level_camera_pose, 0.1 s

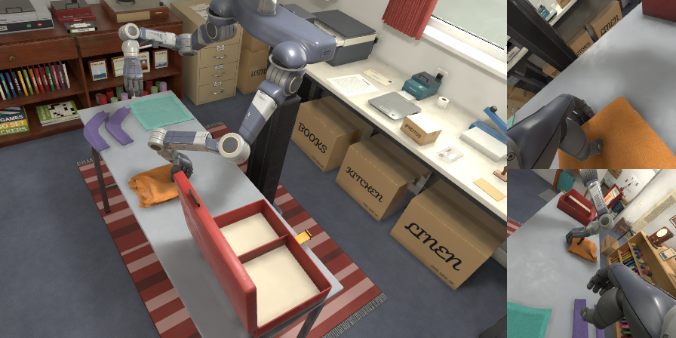R -379 891 1372, 0 100 0, 29 0 -96, 34, tips 15 23 124, 21 71 125, 4 72 125, -12 72 122, -27 74 110. L -161 1100 1074, -14 98 -10, -81 -17 -56, 39, tips 15 -20 124, 21 -74 125, 4 -75 125, -12 -72 122, -28 -75 110. Base. Camera 1120, 9 68 73, 99 -13 0
R405723593500600500529500404034t500500500i500500500m500500500r500500500l500500500 L460775518486598490419483444039t500500500i500500500m500500500r500500500l500500500 B500500500

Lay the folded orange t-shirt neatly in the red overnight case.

Ri500499500l500499500 L459775518486598490419483444019t501485497i500508499m500504499r500503500l500503500
